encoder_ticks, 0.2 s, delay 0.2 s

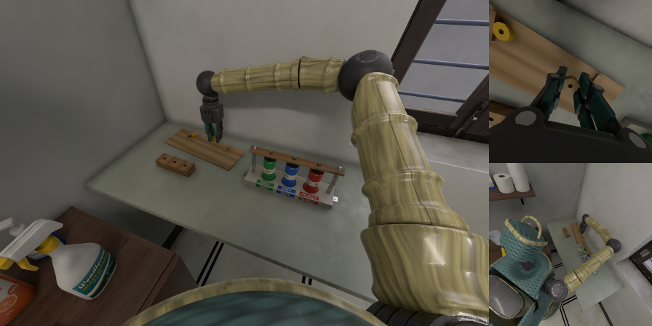R joints 108 26 67 85 -73 -77 -96, 840 -55 965, 1 0 -100, -50 -87 -1, 24. Torso joints 611. Base. Head -13 44. Camera 130 -19 1464, 70 -17 -69, -23 -97 0
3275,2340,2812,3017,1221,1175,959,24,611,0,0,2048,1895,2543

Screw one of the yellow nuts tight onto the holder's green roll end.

3309,2412,2834,3125,1216,1145,798,20,610,0,0,2048,1895,2543
